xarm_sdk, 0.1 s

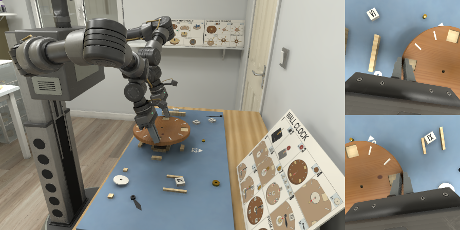R 487 -212 114, 34 -1 -94, -2 -100 0, 7. L 492 30 115, 34 0 -94, -2 -100 0, 7. Camera 655 -991 566, -12 91 -40, 99 13 0
right.set_servo_cartesian([487.5, -212.3, 114.1, -180.0, -20.0, -1.1])
right.set_gripper_position(53)
left.set_servo_cartesian([491.9, 30.1, 114.5, -179.7, -20.0, -1.2])
left.set_gripper_position(53)

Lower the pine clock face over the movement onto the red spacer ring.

right.set_servo_cartesian([487.1, -225.9, 115.0, -179.9, -20.0, -1.0])
right.set_gripper_position(4)
left.set_servo_cartesian([490.6, 16.1, 115.5, -180.5, -20.1, -0.9])
left.set_gripper_position(2)
